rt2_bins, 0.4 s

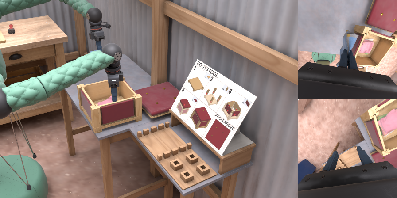R 552 -722 302, -1 0 -100, 35 94 -1, 59. L 693 -208 294, 0 -20 -98, 1 -98 20, 4. Base. Camera 43 -1941 1103, 42 74 -53, 87 -49 1

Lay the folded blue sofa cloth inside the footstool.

0 128 128 128 128 128 128 119 115 71 131 124 128 123 250 128 128 128
